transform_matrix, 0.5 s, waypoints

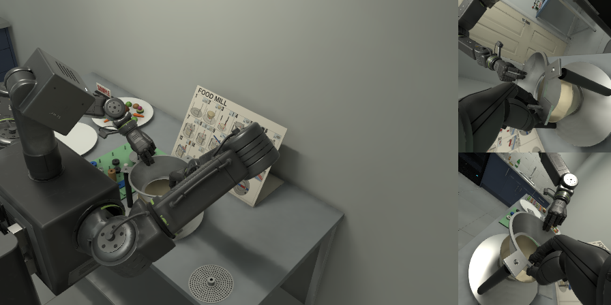R 430 32 164, 1 11 -99, 21 97 11, 0, tips 13 34 103, 20 44 105, 5 46 104, -8 36 47, -18 35 43. L 474 214 164, 36 -19 -91, 26 96 -10, 0, tips 14 -34 104, 20 -46 105, 6 -45 105, -9 -36 47, -19 -35 43. Base. Camera -223 -688 1063, 62 50 -60, 66 -75 5
right matrix: -0.977 0.212 0.014 0.430 0.212 0.971 0.109 0.032 0.010 0.110 -0.994 0.164; gripper: 0.000; thumb: 0.013 0.034 0.103; index: 0.020 0.044 0.105; middle: 0.005 0.046 0.104; ring: -0.008 0.036 0.047; little: -0.018 0.035 0.043
left matrix: -0.895 0.263 0.361 0.474 0.206 0.960 -0.190 0.214 -0.396 -0.096 -0.913 0.164; gripper: 0.000; thumb: 0.014 -0.034 0.104; index: 0.020 -0.046 0.105; middle: 0.006 -0.045 0.105; ring: -0.009 -0.036 0.047; little: -0.019 -0.035 0.043
base: 0.000 0.000 0.000

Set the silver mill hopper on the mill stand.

right matrix: -0.977 0.214 0.012 0.430 0.214 0.972 0.093 0.030 0.008 0.093 -0.996 0.151; thumb: 0.023 0.079 0.063; index: 0.012 0.016 0.087; middle: 0.004 0.022 0.086; little: -0.018 0.034 0.044
left matrix: -0.895 0.256 0.365 0.474 0.205 0.963 -0.174 0.215 -0.396 -0.081 -0.915 0.151; thumb: 0.018 -0.079 0.065; index: 0.014 -0.022 0.090; middle: 0.002 -0.017 0.082; little: -0.018 -0.035 0.043
